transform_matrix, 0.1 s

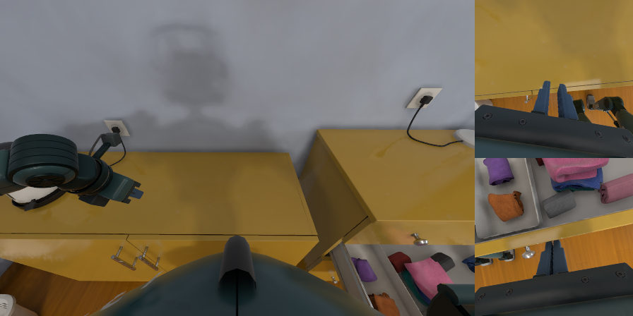R 13 -646 143, 41 -1 -91, -1 -100 0, 2. L 354 272 449, 38 -1 -93, -31 -94 -12, 15. Base. Head 0 43. Camera 112 0 800, 73 0 -68, 0 -100 0
right matrix: 0.913 -0.010 0.407 0.013 -0.008 -1.000 -0.007 -0.646 0.407 0.003 -0.913 0.143; gripper: 0.002
left matrix: 0.871 -0.314 0.377 0.354 -0.337 -0.941 -0.006 0.272 0.357 -0.122 -0.926 0.449; gripper: 0.015
base: 0.000 0.000 0.000
head: -0.001 0.752

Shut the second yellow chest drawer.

right matrix: 0.895 -0.001 0.447 0.039 0.000 -1.000 -0.003 -0.646 0.447 0.003 -0.895 0.142; gripper: 0.006
left matrix: 0.871 -0.314 0.377 0.355 -0.337 -0.941 -0.005 0.272 0.357 -0.123 -0.926 0.449
head: 0.000 0.752
